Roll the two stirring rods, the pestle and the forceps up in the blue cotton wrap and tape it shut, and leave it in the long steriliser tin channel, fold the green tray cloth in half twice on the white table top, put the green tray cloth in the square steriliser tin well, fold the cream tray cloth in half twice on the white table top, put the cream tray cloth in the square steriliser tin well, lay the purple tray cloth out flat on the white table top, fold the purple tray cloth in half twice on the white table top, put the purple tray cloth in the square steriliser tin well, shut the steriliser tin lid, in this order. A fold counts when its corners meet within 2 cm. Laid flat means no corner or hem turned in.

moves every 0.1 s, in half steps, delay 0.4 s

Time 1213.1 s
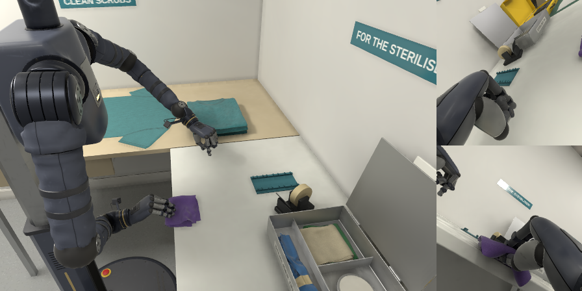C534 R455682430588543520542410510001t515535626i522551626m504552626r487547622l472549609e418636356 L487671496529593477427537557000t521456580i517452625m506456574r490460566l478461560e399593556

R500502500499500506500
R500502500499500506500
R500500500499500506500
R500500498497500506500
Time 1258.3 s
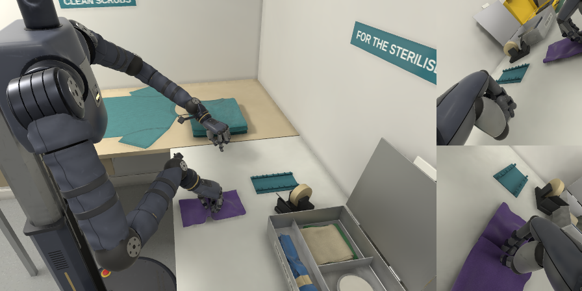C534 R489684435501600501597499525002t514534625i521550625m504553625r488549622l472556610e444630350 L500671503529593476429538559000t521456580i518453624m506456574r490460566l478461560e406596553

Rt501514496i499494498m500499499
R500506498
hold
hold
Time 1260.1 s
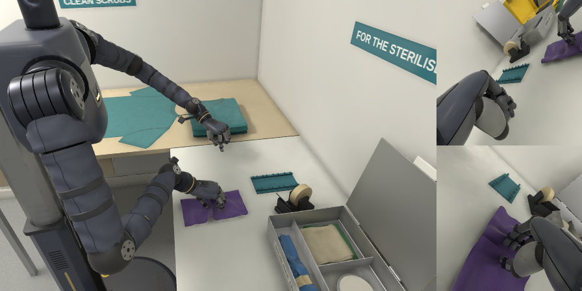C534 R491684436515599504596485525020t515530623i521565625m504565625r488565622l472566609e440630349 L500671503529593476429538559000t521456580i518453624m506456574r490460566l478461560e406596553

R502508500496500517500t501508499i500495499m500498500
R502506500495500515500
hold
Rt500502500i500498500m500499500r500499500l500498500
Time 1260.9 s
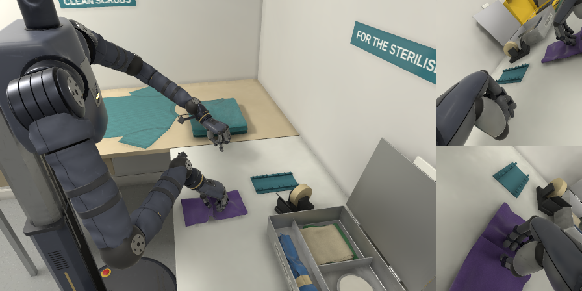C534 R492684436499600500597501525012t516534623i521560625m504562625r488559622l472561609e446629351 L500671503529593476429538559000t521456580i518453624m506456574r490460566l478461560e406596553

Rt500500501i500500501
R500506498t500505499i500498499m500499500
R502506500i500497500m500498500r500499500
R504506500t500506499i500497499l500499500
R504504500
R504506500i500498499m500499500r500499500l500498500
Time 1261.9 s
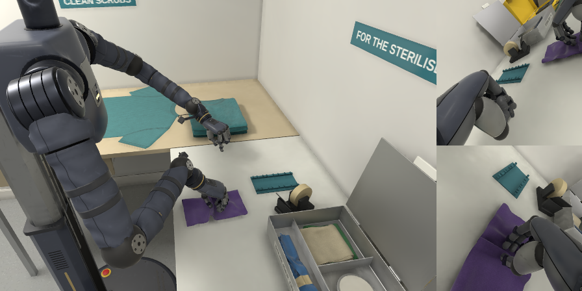C534 R493684436499600500597501525007t515536623i521557624m504560624r488556622l472558609e446629352 L500671503529593476429538559000t521456580i518453624m506456574r490460566l478461560e406596553

R504506500l500499500
Rr500499500l500499500
Rt500506499i500498500m500498500r500499500l500498500
Rr500498500
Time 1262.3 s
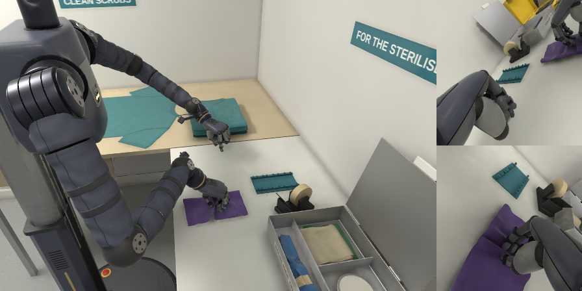C534 R493684436499600500597501525006t515536623i521556624m504558624r488554622l472557609e447629352 L500670503529593476429538559000t521456580i518453624m506456574r490460566l478461560e406596553

Ri500498499m500498500
Rt501507498i500497499m500498500r500498500l500498500
Rm500498500
hold
hold
Ri500496499r500499500
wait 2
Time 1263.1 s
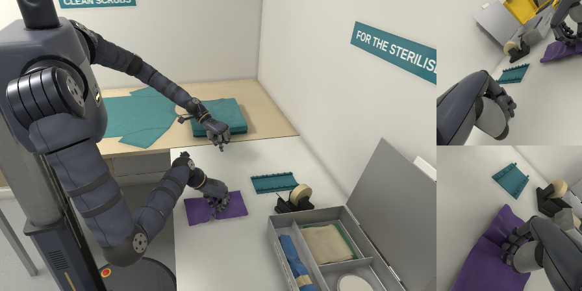C534 R494684436499600500597501525002t515538624i521555625m504555625r488551622l472553609e447629352 L500670503529593476429538559000t521456580i518453624m506456574r490460566l478461560e406596553

Rm500499500
R500506498t500504499i499499500m500501500r500502500l499502501 L503502494500502500500
R500504498t500494500i500509501m500510501r500508500l498511502 L506502479498508498500
R500502498500500498500t500482501i500518501m500519501r500519500l499520501 L512504461496514496500
R500500498500500496500t500479501i500521500m500516500r500522500l501522500 L518506444494518497500
R500500498502500496500t500480500i500520500m500517500r500516500 L521508431493522495500
R500498498t499486499i500514499r500511500l502509499 L522508423493526493500
R498496500500500498500t499490499i500505500m500505500l501504499 L522508421491528493500
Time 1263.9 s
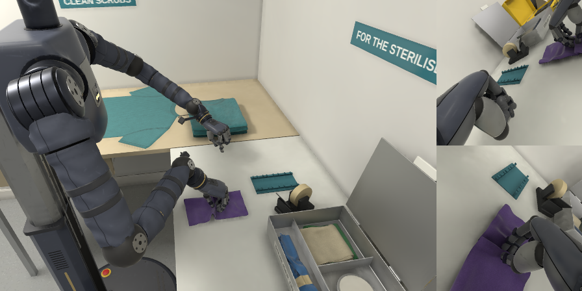C534 R494684436499600500597501525003t515538624i521555625m504557625r488553622l471556610e447629352 L500671501529592474431539561000t521456580i518453624m506456574r490460566l478461560e407597552

R498496500500500496500t500498500i500499500 L524508419491526493500
Rt500503500m500498500 L524512419491524493500
Rt500505501i500497500 L524514419491522495500
Rm500499500 L524516417494518497500
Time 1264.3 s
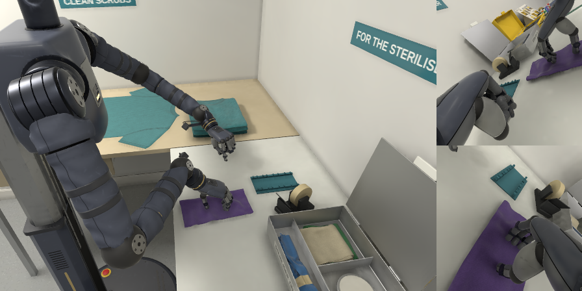C534 R494684436501600501597499525048t515515624i521579625m504578625r487574622l472578610e446629351 L504672486527590465444545570000t521456580i518453624m506456574r490460566l478461560e414604545

Ri500499500 L523516415493518495500
Rt500501500 L522518421494516497500
L521520427494512497500
L516520442496508498500
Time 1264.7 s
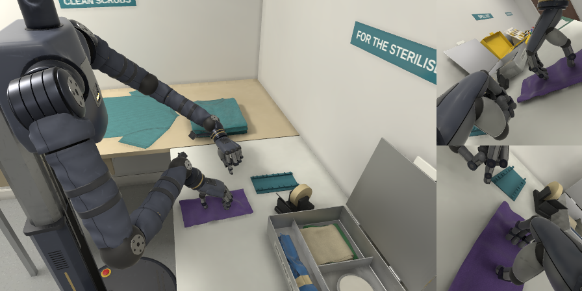C534 R493683436503600500597497525049t515514624i521578625m504577625r487578622l473580609e446629351 L509675468524585454460552575000t521456580i518453624m506456574r490460566l478461560e425611532

L508520461
L504514479
hold
L500500500
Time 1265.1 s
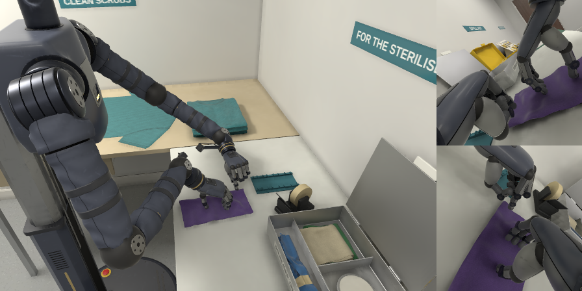C534 R494683436503600500597497525046t515516624i521577625m504577625r487578622l473580609e446629351 L514679450520582447471557577000t521456580i518453624m506456574r490460566l478461560e435614514

hold
hold
R500500500500500502500t500496500i500504500m500504500r500504500l500504500
R500500500499498506500
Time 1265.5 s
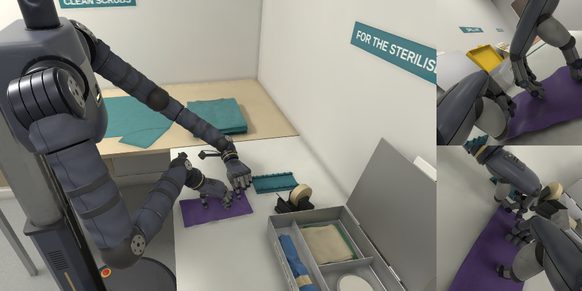C534 R494683436503600501597497525046t515516624i521577625m504577625r487578622l473580609e446629351 L515682444519582446472558577000t521456580i518453624m506456574r490460566l478461560e438615507

R500500500499498506500
R500500500499498506500
R500502500
R502504500
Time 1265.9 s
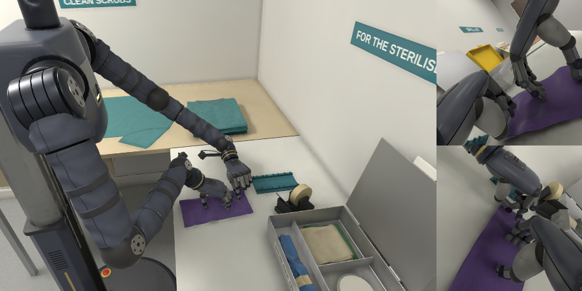C534 R494683436502600501597498525047t515515624i521578625m504578625r487578622l473581609e446629351 L515681444519582446472557577000t521456580i518453624m506456574r490460566l478461560e438615507

R500504500
R500504500
R498506500
R498508498
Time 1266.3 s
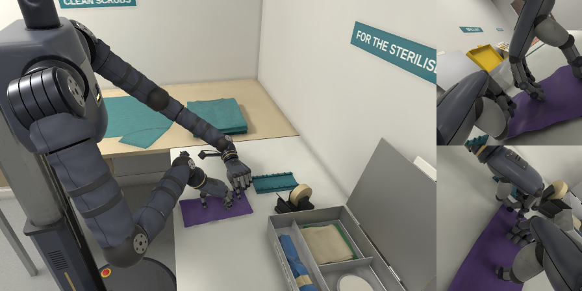C534 R493684436498600500596502527054t515512624i521581625m504581625r487581622l473584609e447629352 L515681444519582446471557577000t521456580i518453624m506456574r490460566l478461560e438615507

Rm500501501
hold
hold
Rt500505500i500495500m500496500r500495500l500492500
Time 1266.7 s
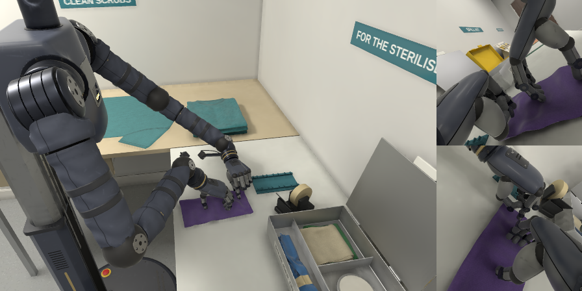C534 R494684436499600500596502527053t515512624i521581625m504581625r487581622l473584609e447629352 L515681444519582446471557577000t521456580i518453624m506456574r490460566l478461560e438615507

Rl500490500
Rt500505500i500495500m500495500r500495500l500496500
Rt500504500i500495500m500496501r500494500l500497500
Rt500504500m500496501
Rt500504500i500495500m500496500
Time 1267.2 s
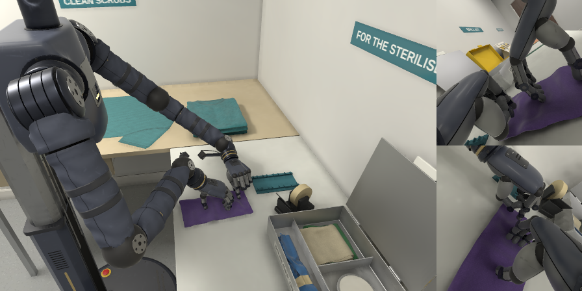C534 R494684436499600500596501527050t515514624i521579625m504579625r487579622l473579609e447629352 L515681444519582446471557577000t521456580i518453624m506456574r490460566l478461560e438615507

Rt500504500m500497500
Rt500504499i500498500m500499500r500497500l500496500
Rt501509499i500496500m500498500r500496500
Rt501509499r500496500l500496500
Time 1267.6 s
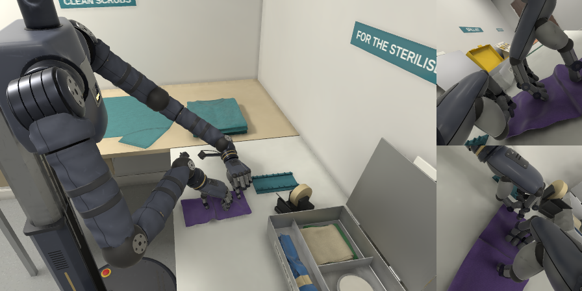C534 R494684436499600500596501527041t515518625i521574625m504574625r487572622l473574609e447629352 L515681444519582446472557577000t521456580i518453624m506456574r490460566l478461560e438615507

Ri500496499m500498500r500497500
Rt500504499i500496499m500497500r500497500l500497500
Rt500501500i500497500r500497500l500497500
Rt499499500i500499500
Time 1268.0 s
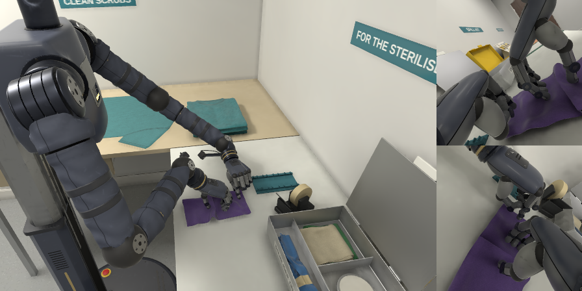C534 R494684436499600500596501527032t515525624i521571625m504572625r487569622l472571609e447629352 L515681444519582446471557577000t521456580i518453624m506456574r490460566l478461560e438615507

Rt499498501i500500501r500498500l500498500
R498506500t499498501l500498500
Rt500498501
Rr500498500l500498500
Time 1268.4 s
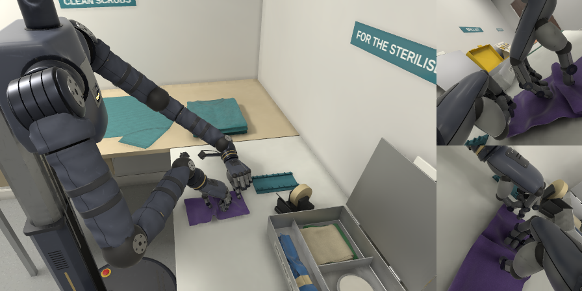C534 R494684436499600500596501527024t516529623i521568625m504568624r487565622l472567609e447629352 L515681444519582446471557577000t521456580i518453624m506456574r490460566l478461560e438615507

Ri500499500m500499501
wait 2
Rt500504499i500498500m500498500r500499500l500499500
Rt500507498i500496499m500497499
Rt501508498i500496499
Rm500498500r500499500l500499500
Ri500498500
hold
